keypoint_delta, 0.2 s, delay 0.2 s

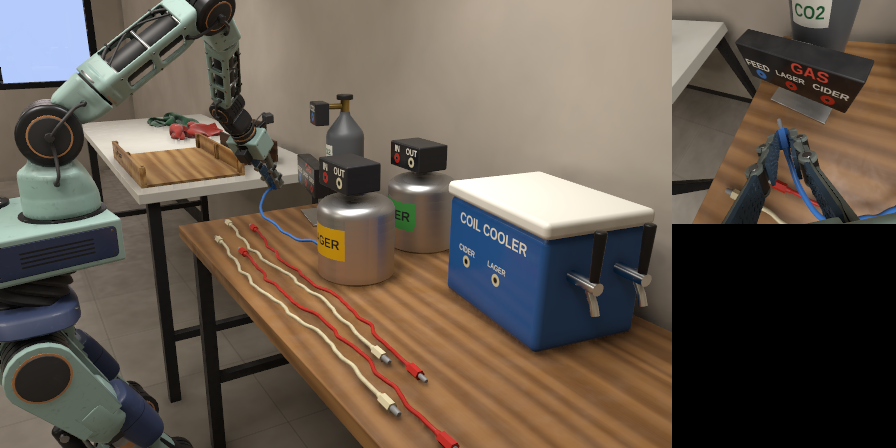R -176 404 1587, 31 79 52, 86 -1 -51, 17. Base. Camera 542, 0 32 95, 100 1 0

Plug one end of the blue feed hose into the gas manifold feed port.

R472502586561502454521502458 B500500500
